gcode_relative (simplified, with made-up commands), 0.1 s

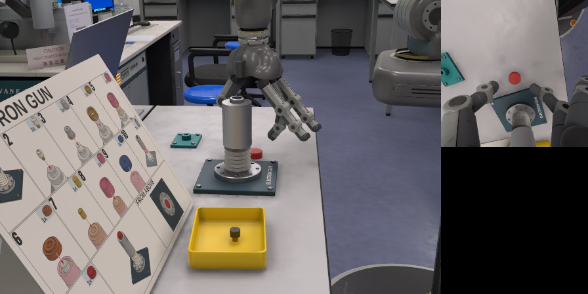R 389 366 66, -1 -1 -100, -98 21 0, 63, tips 0 -45 176, 30 123 158, 0 42 178, -30 123 159. Camera 109 1430 427, 30 -89 -34, -95 -31 -2

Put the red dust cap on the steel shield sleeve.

G91 G1 X-0.4 Y0.1 Z-4.7 A0.0 B0.0 C0.0 S64.6
